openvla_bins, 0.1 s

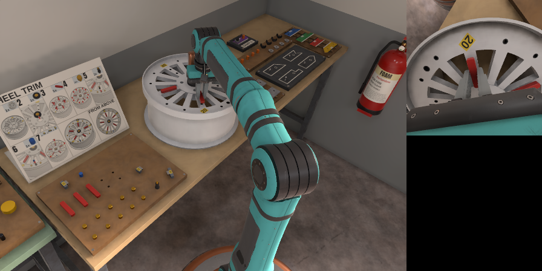R -8 -152 1213, -8 71 70, -97 11 -22, 14. Base. Camera 919, 8 -71 -70

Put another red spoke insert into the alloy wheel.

128 130 130 128 128 128 0 128 128 128
